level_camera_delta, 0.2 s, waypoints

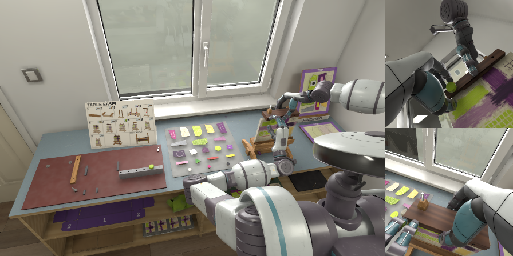R 516 789 1027, -33 94 -8, -23 0 97, 54, tips 21 15 153, 29 89 155, 6 90 154. L 446 803 949, -24 7 97, -14 98 -11, 39, tips 21 -29 153, 34 -91 155, 9 -86 154. Base. Camera 1112, 1 67 75, 100 -2 0

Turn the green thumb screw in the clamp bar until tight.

R500501500500500500485t503534494i500478494m500488497 L531508508499500501495t500501500i500510499m500500500 B500500500
